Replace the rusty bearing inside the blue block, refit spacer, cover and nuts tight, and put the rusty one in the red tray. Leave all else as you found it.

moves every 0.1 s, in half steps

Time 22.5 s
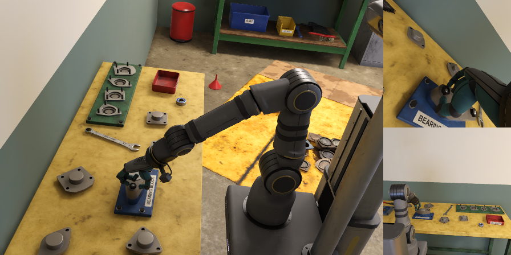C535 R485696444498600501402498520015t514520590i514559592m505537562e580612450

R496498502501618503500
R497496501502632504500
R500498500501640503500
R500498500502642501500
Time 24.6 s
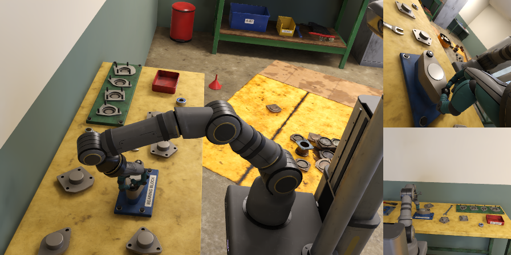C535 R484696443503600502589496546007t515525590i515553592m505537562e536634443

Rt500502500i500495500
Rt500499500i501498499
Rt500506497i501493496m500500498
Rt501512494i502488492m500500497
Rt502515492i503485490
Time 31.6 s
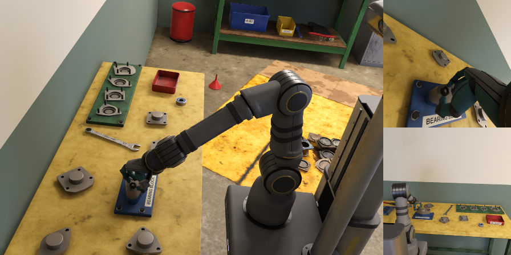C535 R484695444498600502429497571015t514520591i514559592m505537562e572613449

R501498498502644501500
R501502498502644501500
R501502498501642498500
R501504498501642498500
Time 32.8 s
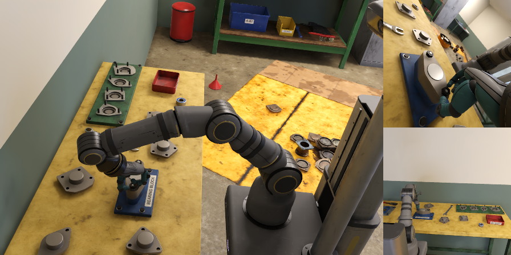C535 R484696443503600502589496546015t514520591i514559592m505537562e536634444

R499498502500500500500t500502500i500498500
Rt501505500i501495500
hold
Ri501495500
Rt500502500i500495500
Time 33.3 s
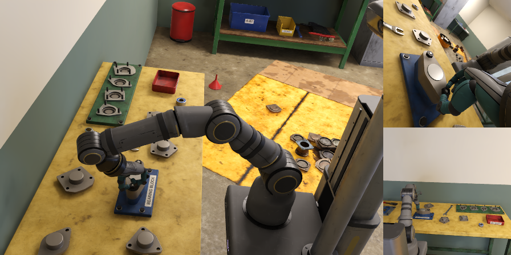C535 R484696443503600502589496546008t515524591i515554592m505537562e536634444

Rt500502500i500495500
Rt500502500i500500499
Rt500503498i501495497m500500499
Rt501509495i502489494m500500497
Rt502515492i504484491
R500500500500496500500t502514493i503485491m500500497
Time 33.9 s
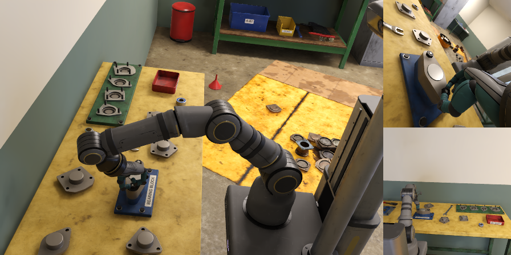C535 R484696443503600502589496546005t515526590i515551591m505537560e536634444

R499500502500462500500t502515492i504484491m500500497
R501500503500418500500
R501500503500382500500m500500497
R501498503500366500500
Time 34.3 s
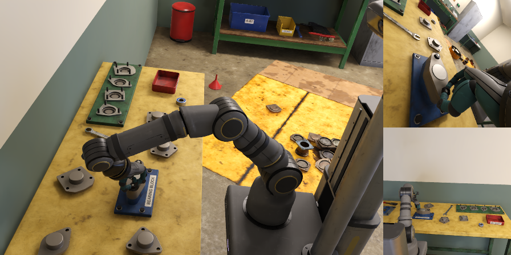C535 R485696443503600502574496567004t516527590i515551591m505537557e540630442

R501498503500364500500
R501498503500364500500t500514493m500500498
R501498503500364500500
R499498504500362500500
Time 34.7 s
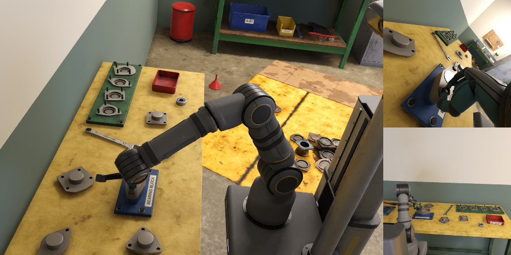C535 R484696444500600504496496600004t516527590i515551592m505537554e555619444

R499498504498362499500m500501499
R501500503498364499500
R501500503500370500500
R501500503500378500500
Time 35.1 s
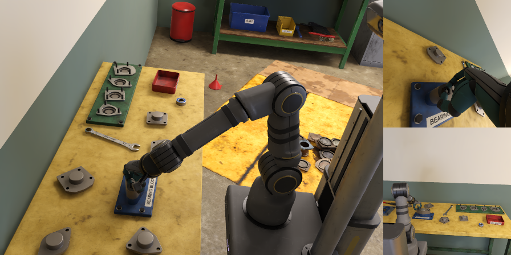C535 R484696444498600502427497568004t516527590i515550591m505538553e572613448

R499500502500394500500
R499498502498410499500
R499498502500426500500
R501498503499436502500
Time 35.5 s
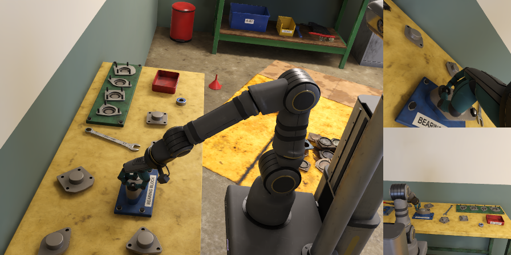C535 R484696444498600501403497523004t515528590i515551591m505538553e580612450

R501500503499442502500
R501500503497442501500
R501500503498442499500
R501500503498438499500
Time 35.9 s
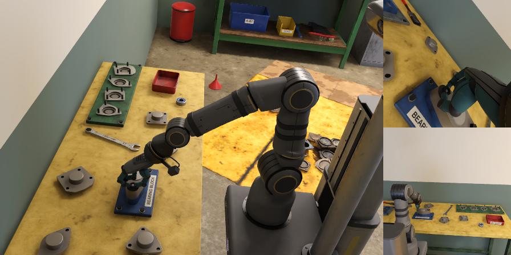C535 R484696444497600501401497489004t515528590i515551591m505538553e579612452

R499500502498428499500
R499498502497416501500
R497498501496396499500
R497498501496380499500
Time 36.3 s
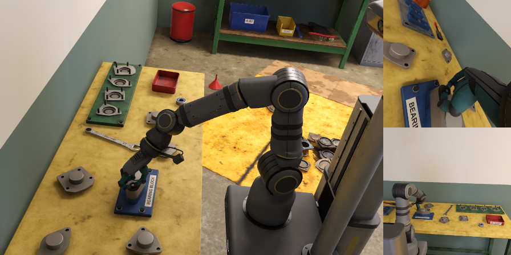C535 R484696444498600500418498443004t515528589i515551591m505538553e573613452

R497498501496368499500
R497498501496364499500
R498498499496362499500i504483490m500500499
R498498499497362498500
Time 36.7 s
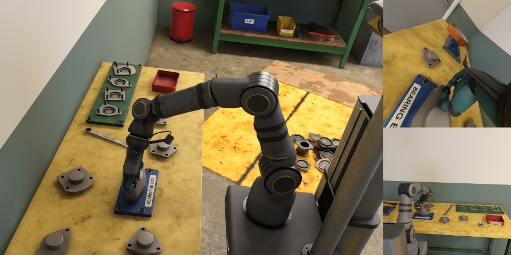C535 R483696444499600498479498402004t515528590i515551591m505538553e556618453

R500498500498362499500
R500498500498364499500
R500498500498364499500
R500498500499368497500
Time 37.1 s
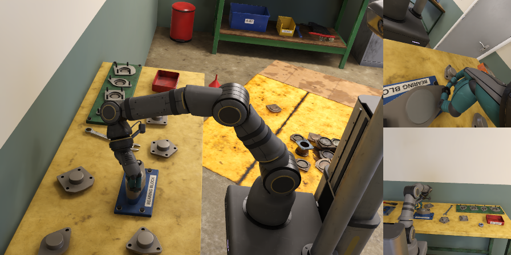C535 R484696443501600497554497416004t515527590i515550591m505538552e541629453

R500498500499402497500
hold
hold
R499498502500496500500
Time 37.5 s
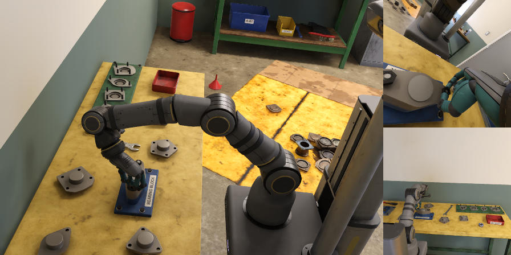C535 R484696443503600498584497446004t515527590i515550592m505538552e535634451

hold
hold
Rt500508497i502490495
R499496502t500501500i500499500
R499496502500504500500t500499500i500501500
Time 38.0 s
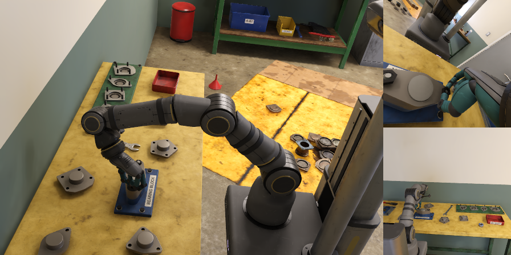C535 R484695443503600498585497447005t515527590i515551592m505538552e535634451

R499496502500512500500t500499500
R499496502500548500500t500498499i500501499
R499496502500590500500t500497500i500502499
R498496503500624500500t499494500i499507499m500499503e561442513
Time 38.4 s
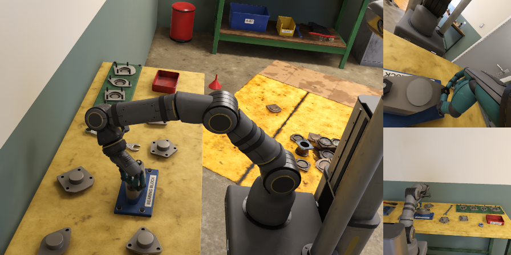C535 R484695443502600498571497430009t515524590i515554592m505538552e537632453

R499496504500638500500i499507499m500499506
R499498504497642501500t500498500m500499507
R499498504497642501500i500501500m500500505
R499498504499642502500m500500504
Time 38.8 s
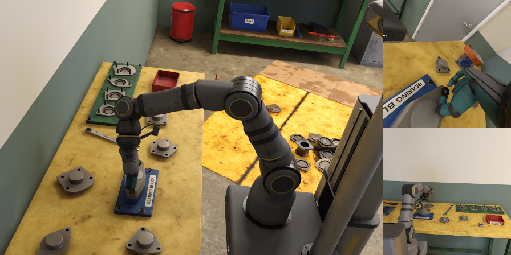C535 R483695444500600497500497400016t514520590i514560591m505536559e551621454

R501498503500642500500m500500503
R502500504500642500500i500499500
R504500505500640500500
R504500505500624500500
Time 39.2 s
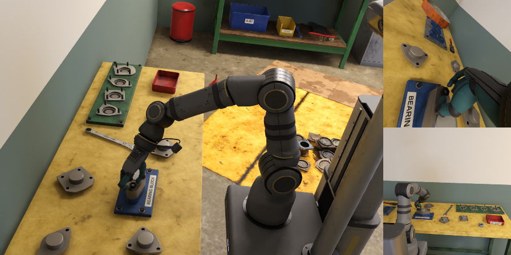C535 R484695444498600498428497431015t514520590i514559591m505536562e570613452

R502500504502608501500
R501498503501590503500
R497498501501576503500
R498496499499568502500
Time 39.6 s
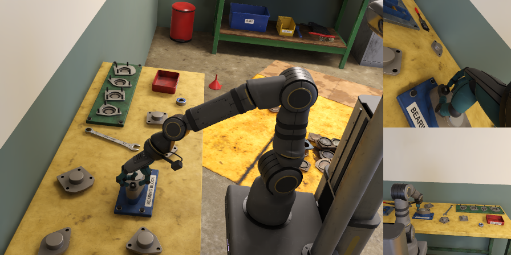C535 R484695444497600500402497480015t514520590i514559591m505536562e580612452

R498498499499566502500
R497498501499566502500
R499500502499572502500
R498498503502588501500
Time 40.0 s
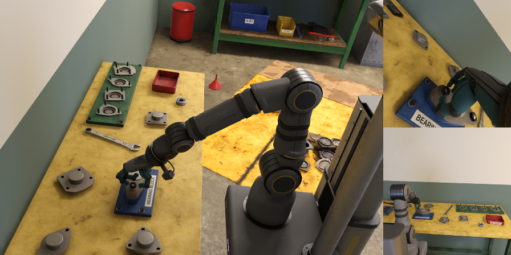C535 R485695444497600500401497512015t514520590i514559591m505536562e580612450

R498498503502604501500
R496496502502622504500
R497496501502632504500
R498498499501640503500
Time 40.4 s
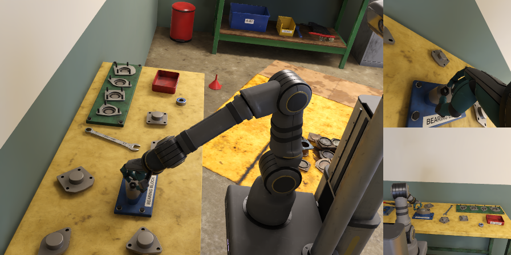C535 R484695444498600502431497572015t514520590i514559591m505536562e571613448

R501498498502642501500
R501502498500644500500
R501502498501644498500
R501504498501642498500
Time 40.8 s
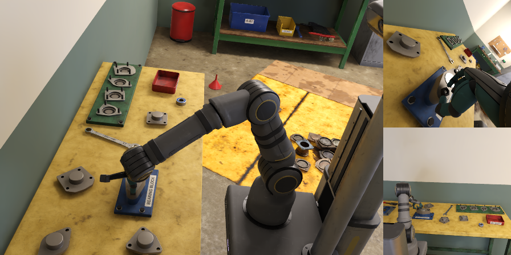C535 R484695444500600503505497600015t514520590i514559591m505536562e553620445

R500502500501642498500
R500502500501642498500
R499502502501634498500
R499500502501596498500
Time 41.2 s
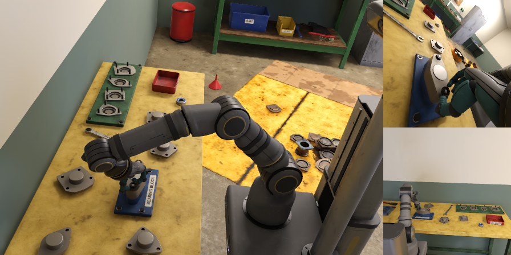C535 R484695443503600502576497565015t514520590i514559591m505536562e539631443

R499500502500552500500
R500498500
hold
hold
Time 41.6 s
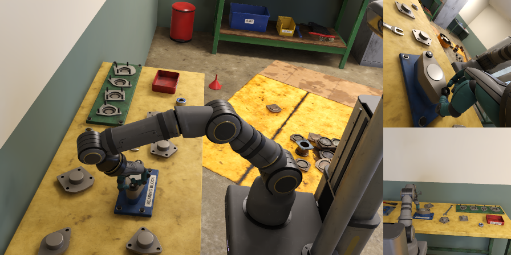C535 R484695443503600502589496546015t514520590i514559591m505536562e536634444

Rt500502500i500498500
Rt500504500i500496500
Rt500504500i500496500
Rt500503500i500496500
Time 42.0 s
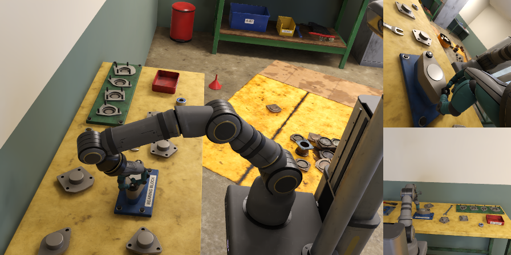C535 R484695443503600502589497546009t514524590i514555591m505536562e536634444

Rt500502500i500496500
Rt500502500i500496500
Rt500502500i500496500
Rt500500499i500498499
Rt501507497i502492496m500500498
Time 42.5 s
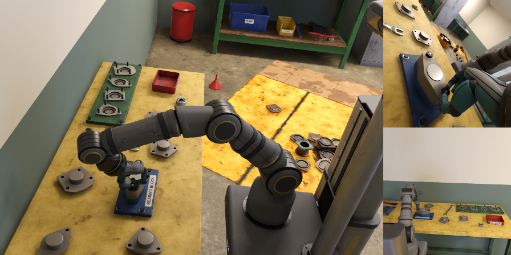C535 R484695443503600502589497546006t514525590i515552592m505536562e536634444

Rt502513493i503487492m500500497
R499500502500494500500t502515493i503486492
R501500503500458500500t502516492i502485491m500500497
R499500504500414500500
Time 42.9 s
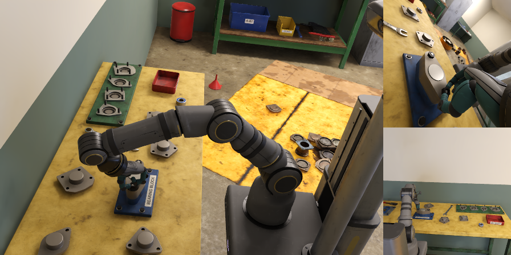C535 R484695443503600502586497551005t514526590i515552591m506536559e536633444

R502500501500380500500m500500497
R502500504500366500500
R502500504501364498500
R502500504501362498500m500500497
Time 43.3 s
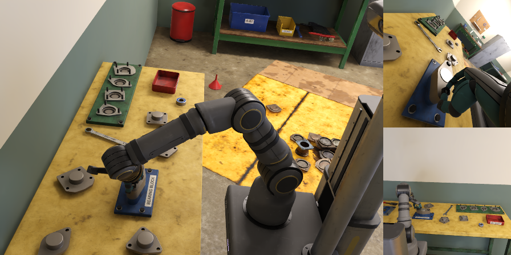C535 R484695444500600503524497597005t515526590i515551591m506536556e548624442

R499500504501362498500
R499500504500362500500
R499500504500362500500
R499500504500364500500m500501499
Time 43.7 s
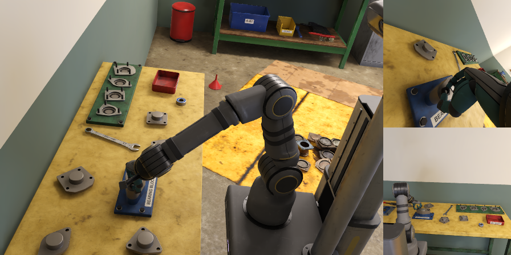C535 R484695444498600503448497585005t515526590i515551591m506536553e564615446

R499500504500370500500
R501500503500378500500
R501500503500396500500
R501500503500412500500
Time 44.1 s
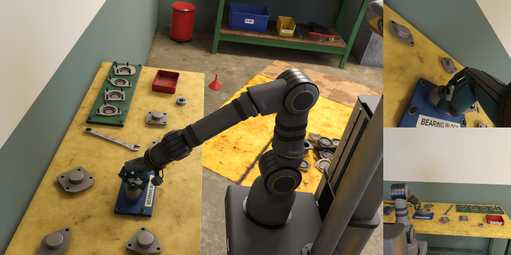C535 R484695444497600501406497534005t515527590i515552591m506537553e578612450

R501500503500426500500
R499502502499436502500
R499502502499440502500
R498502503500442500500
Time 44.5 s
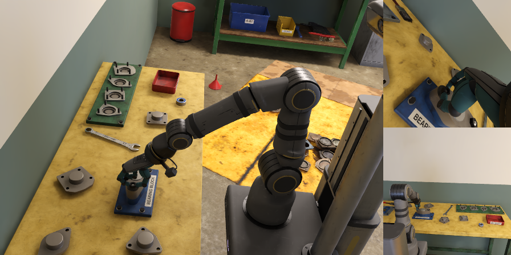C535 R484695444497600500400497497005t515527590i515552592m506537553e580612451

R498502503500440500500
R499502502500438500500
R499502502497428501500
R499500502497414501500
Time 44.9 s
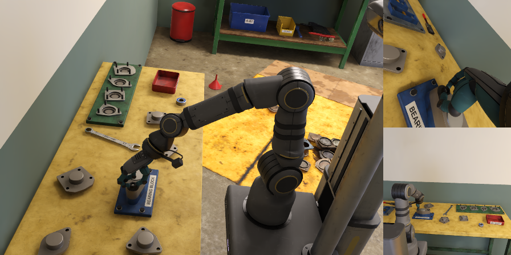C535 R484695444498600500408498461005t515527590i515552592m506537553e577612452

R497500501497394501500
R497500501497378501500
R498500499497368501500
R498500499497364501500
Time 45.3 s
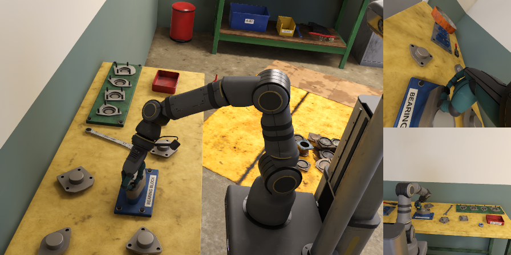C535 R483695444498600498453498412005t515527590i515552592m506537553e564615452

R498500499497362501500
R498500499498362499500
R499500497498362499500
R501500498498362499500t501515492i504483490
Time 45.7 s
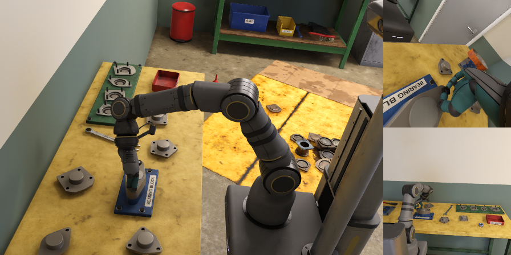C535 R483695443500600498520498402005t515527590i515552592m506537553e547623453

R501500498498364499500
R501500498499370497500
R500500500499408497500
R500500500499448497500
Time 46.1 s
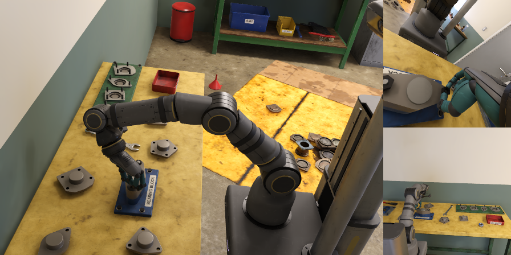C535 R484695443502600498582497443005t515527590i515552592m506537553e536633452

hold
hold
hold
Rt501512494i503487492
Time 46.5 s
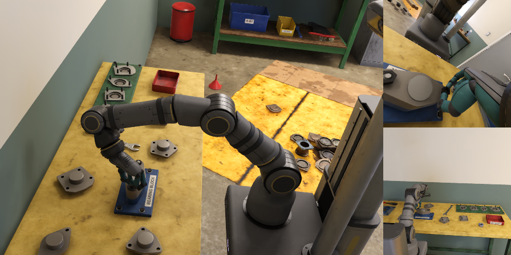C535 R484695443503600499585497447005t515527590i515552592m506537553e535634451

R501498503500502500500t500504498i501495498
R501498503500504500500t500499500i499500500
R501496503500512500500t500498500i498501500
R499496502500548500500t500498500i499502500
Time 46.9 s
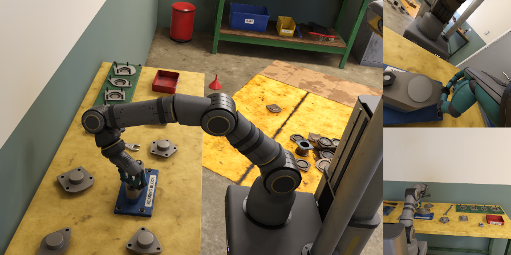C535 R484695443503600498582497444008t515525590i515553592m506537553e535634451

R499496502500590500500t500497500i499503500
R498496503499624502500t500495500i499506499m500500501e561442513
R499496504499638502500m500499505
R499498504499642502500m500500505
